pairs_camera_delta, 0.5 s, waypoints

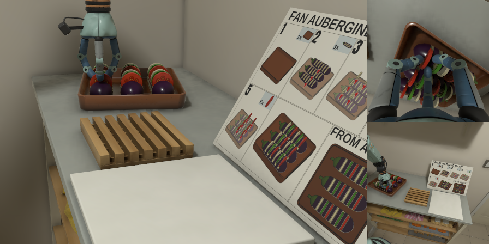R -206 -119 1159, -2 96 28, -16 -27 95, 23, tips 0 -19 146, 17 10 147, -17 10 147. Base. Camera 346, 2 -94 -33

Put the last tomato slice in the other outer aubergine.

position x=+0 y=-39 z=-14 grip=+25 thumb thumb_x=+0 thumb_y=-13 thumb_z=+0 index index_x=+12 index_y=+7 index_z=+0 middle middle_x=-12 middle_y=+7 middle_z=+0
